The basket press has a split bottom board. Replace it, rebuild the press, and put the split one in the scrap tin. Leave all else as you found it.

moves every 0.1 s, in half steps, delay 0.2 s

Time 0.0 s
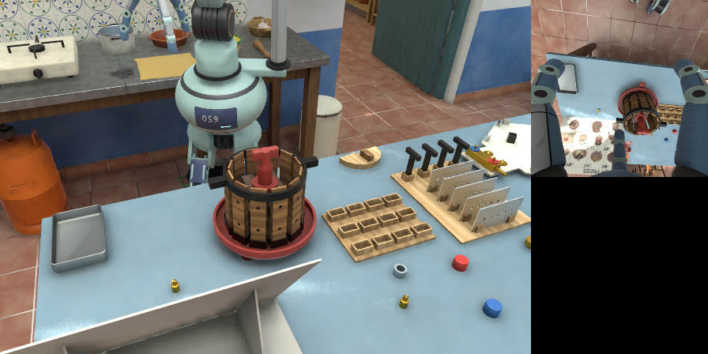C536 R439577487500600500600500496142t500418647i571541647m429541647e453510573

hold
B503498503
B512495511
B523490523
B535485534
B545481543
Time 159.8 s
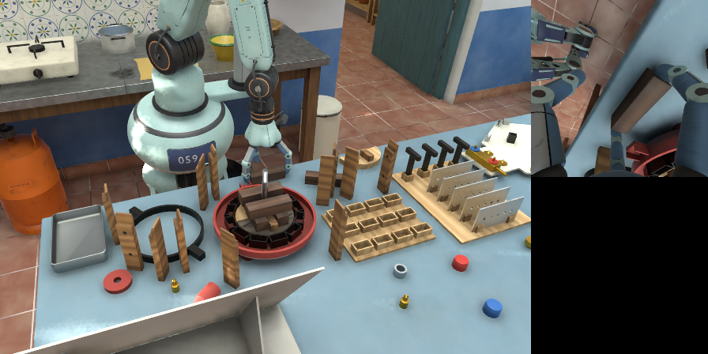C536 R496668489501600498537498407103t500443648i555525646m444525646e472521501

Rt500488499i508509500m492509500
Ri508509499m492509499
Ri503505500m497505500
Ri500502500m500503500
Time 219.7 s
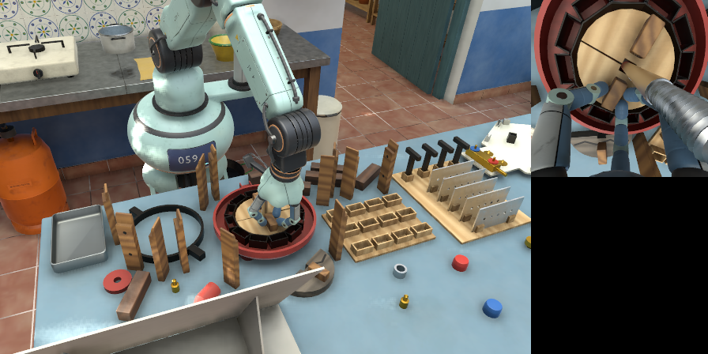C536 R503656424489597520593504536022t500474646i512509644m489509643e473543471

Rm497501501
Rt500501500
Rt500498500i503501500m496502501
R500482500t500486500i513507500m486508500
R500454500t500474500i523513500m477513500
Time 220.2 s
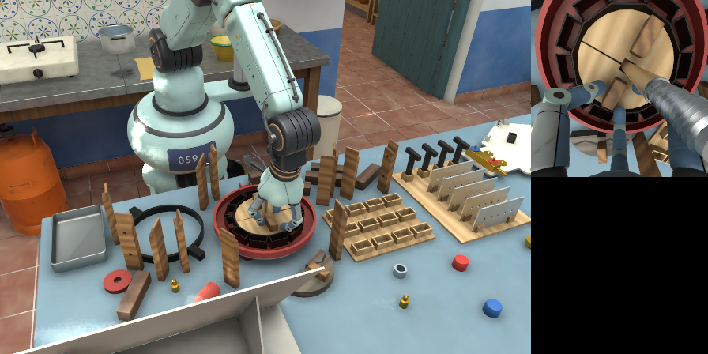C536 R503655424489597520593504536040t500471647i524514646m477514646e473543471

R500422500t500465500i531518500m469518500
R500396500t500471500i530517500m470517500
R493380498t500479499
R483380492500502500500t500489499m490506499
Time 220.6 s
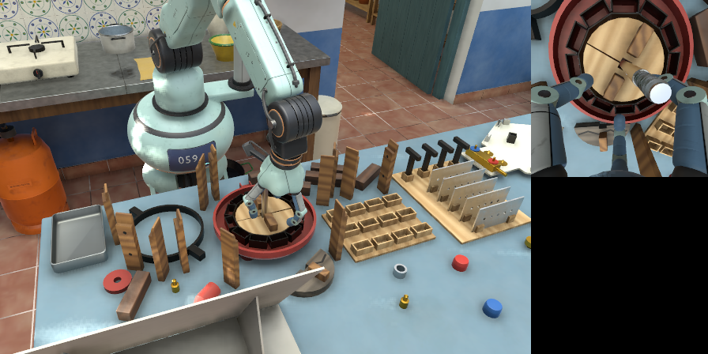C536 R503646424489597520593504536085t500448647i543525647m457525647e471538475

R450414476498510499500
R412460455493518498500
R388490442491520496500
R383500437489522497500
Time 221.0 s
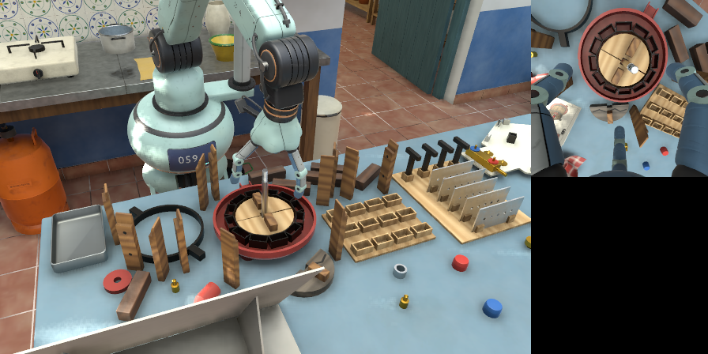C536 R498622422490598518594503533129t500427646i563536647m437536647e464529481

R383504439489524499500
R386502441489522497500
R383502439489522497500
R381502440491522496500
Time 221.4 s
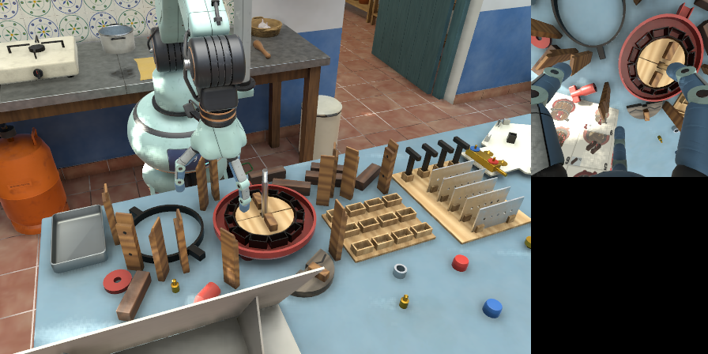C536 R473621409496599512599502516130t500426646i563536647m437537647e453528479

R386504441491522496500
R385504439490522494500
R390516442490522494500
R397532446491520496500
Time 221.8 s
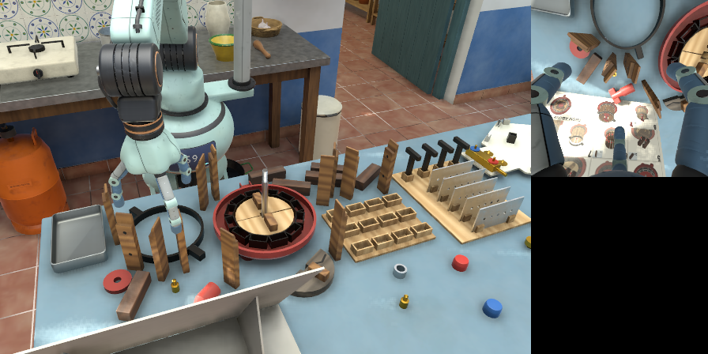C536 R448622395501600506600499500130t500426646i563536647m437537647e443530474

R430568462493514498500
R471606485
R495622497t500501500
R502622501
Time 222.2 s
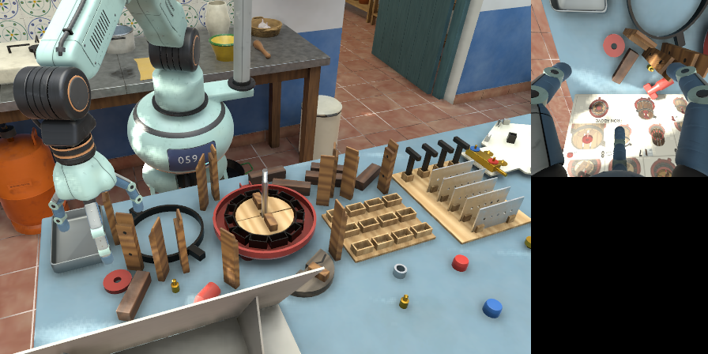C536 R428627385505600500599495486130t500426646i563536647m437537647e433538466

R502600501
R502572500
R502540501
R500514502
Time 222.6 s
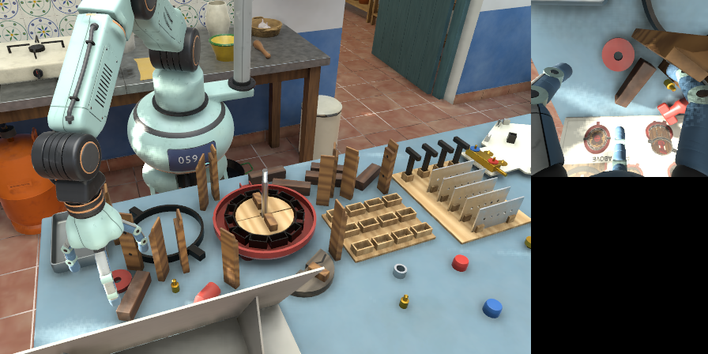C536 R426655384505600500599495485130t500427646i563536647m437537647e432547458

hold
hold
R500514500
R500530500t500506500i496498500m505497500
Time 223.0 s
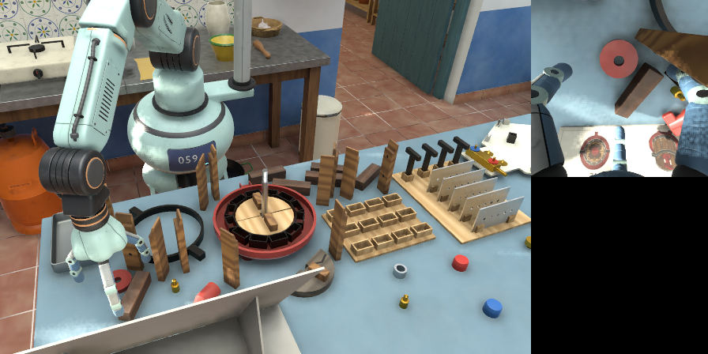C536 R426660384505600499599495485130t500427646i563536647m437537647e432549457

R500536500t500512500i490495500m510494500
R500530498i490495500m510494500
R500520500t500508500i491495500m510494500
Rt500505500i501501500m499501500
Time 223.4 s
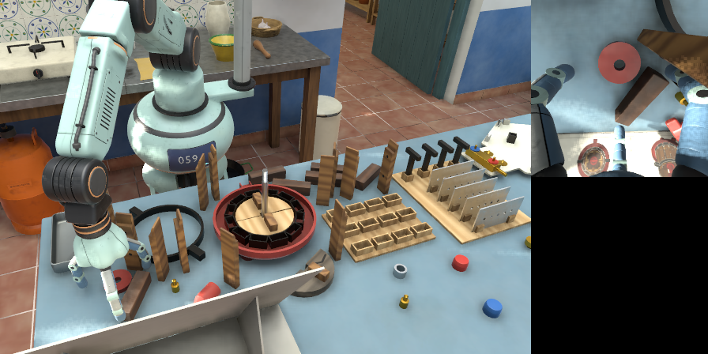C536 R426665384505600499599495485120t500432646i560534647m441534647e432552455

Rt500504500
Rt500494501i495498501m506498501
Rt500497501i489494501m512494501
Rt500502502i484491501m517491501
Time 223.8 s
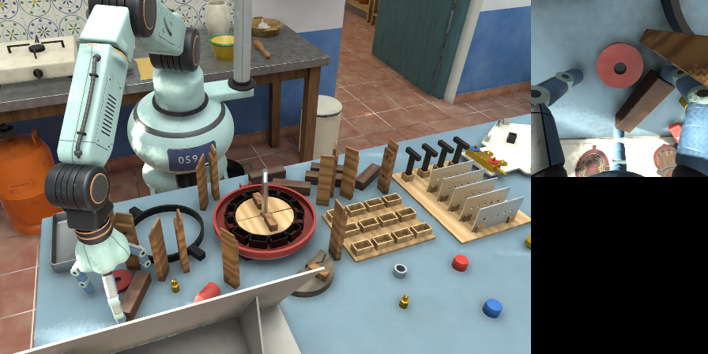C536 R426667384505600499599495485111t500441646i558533647m443532646e432553454

Rt500507501i484492501m517492501
hold
Ri484495500m516495500
R500496500
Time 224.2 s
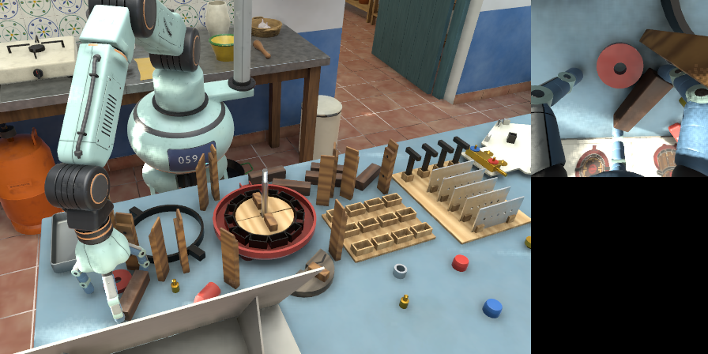C536 R426667384505600499599495485107t500440648i556529647m445528647e432553454

R500480500
R500460500
R500434500
R500414500
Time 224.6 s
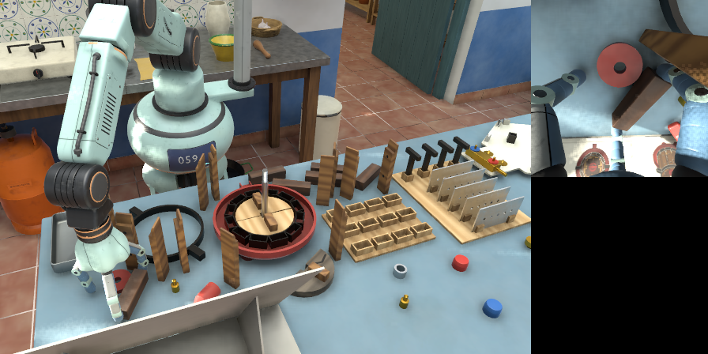C536 R426667384505600499599495485103t500444648i556526647m445526647e432552455

R500392500
R502380501
R516384512502496500500
R533398524502492500500
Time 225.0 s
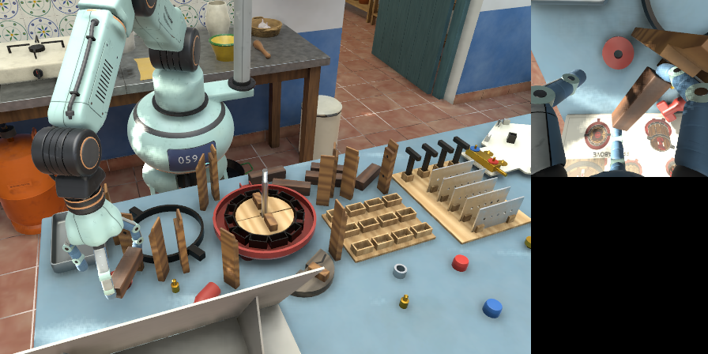C536 R426647384505600499599495485103t500444648i556526647m445526647e433543461

R562438548500484500500
R588478568500478500500
R598496576502474500500
R600498575502472500500
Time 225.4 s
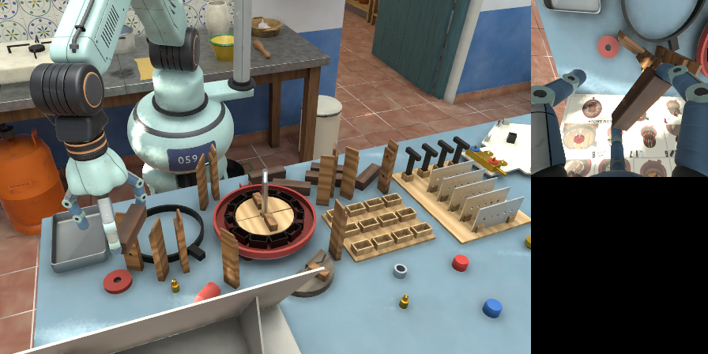C536 R434627390505600499600495492103t500444648i556526647m445526647e436532471

R600500575502474500500
R602500577502474500500
R602498577502474500500
R600502577502474500500
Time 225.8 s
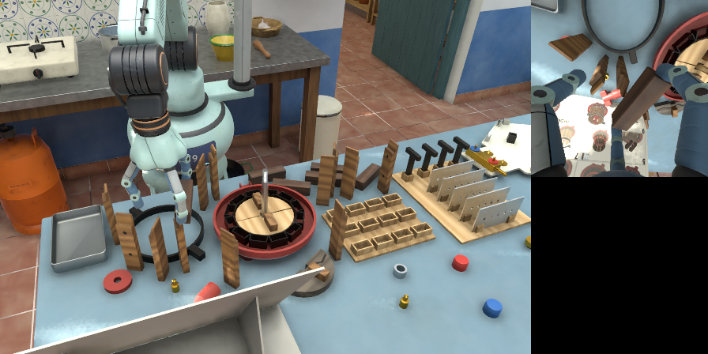C536 R455626406505600500599495512103t500444648i556526647m445526647e445523483

R592518569501476498500
R580540560501478498500
R549572537
R518596514500496498500
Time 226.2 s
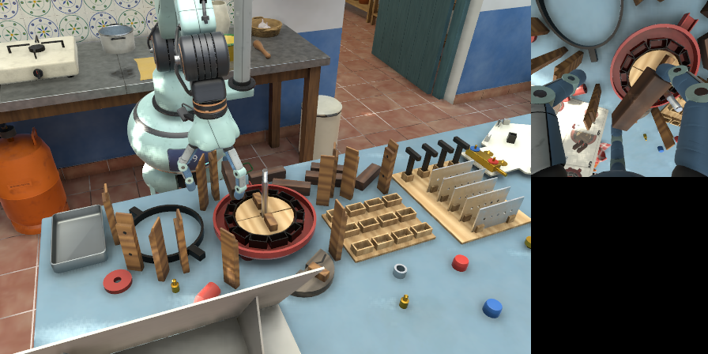C536 R477628423504600501595496530103t500444648i556526647m445526647e451519492

R506584500
R506558500
R505530503
R500508502500500500500
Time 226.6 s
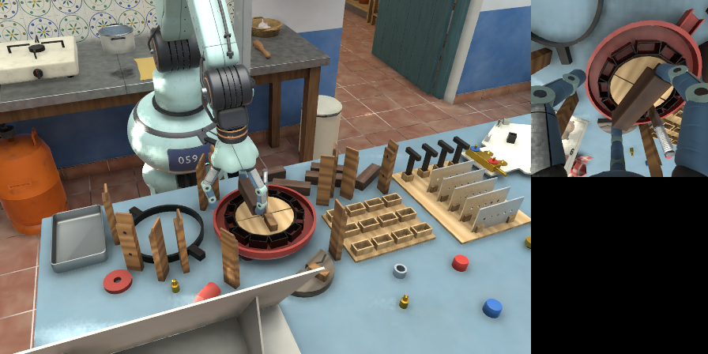C536 R484643428504600502593495536103t500444648i556526647m445526647e456523486

hold
hold
hold
hold
